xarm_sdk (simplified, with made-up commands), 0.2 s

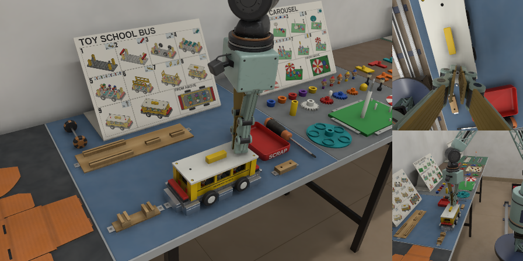R 412 -554 107, 0 0 -100, -31 -95 0, 7. Base. Camera 860 -19 579, -44 -72 -54, -86 51 2
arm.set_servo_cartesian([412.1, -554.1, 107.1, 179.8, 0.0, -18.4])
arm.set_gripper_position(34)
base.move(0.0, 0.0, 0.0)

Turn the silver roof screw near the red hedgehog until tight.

arm.set_servo_cartesian([412.0, -553.9, 107.2, 180.0, -0.4, -39.4])
arm.set_gripper_position(0)
base.move(0.1, 0.0, 0.0)
